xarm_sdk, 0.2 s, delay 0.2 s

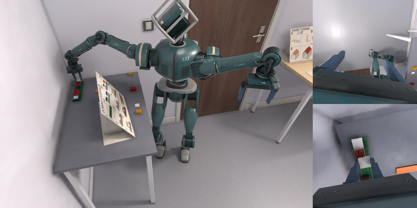R 14 -787 76, 1 0 -100, -43 90 0, 31. L 424 391 377, 0 0 -100, 0 -100 0, 110. Base. Camera 1144 105 947, -72 -16 -67, -20 98 -3
right.set_servo_cartesian([14.0, -787.0, 76.4, -179.9, 0.4, -154.5])
right.set_gripper_position(238)
left.set_servo_cartesian([423.6, 391.1, 377.1, 180.0, 0.0, 0.0])
left.set_gripper_position(850)
base.move(0.0, 0.0, 0.0)

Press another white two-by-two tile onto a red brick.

right.set_servo_cartesian([4.6, -807.1, 67.1, -179.4, -0.1, -157.5])
right.set_gripper_position(0)
left.set_servo_cartesian([423.8, 391.2, 377.0, 180.0, 0.0, 0.0])
